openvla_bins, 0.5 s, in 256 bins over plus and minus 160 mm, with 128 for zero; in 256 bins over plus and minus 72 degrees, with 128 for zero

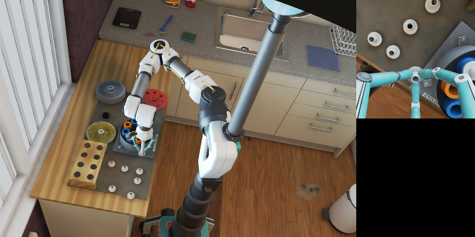R -178 163 1802, -15 62 77, 2 -77 63, 10, tips 0 -12 198, 9 6 199, -10 6 198. Base. Camera 1610, 14 -62 -77

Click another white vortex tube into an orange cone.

120 84 143 128 128 128 0 128 128 128 127 128 128 128 128 128 128 128 128
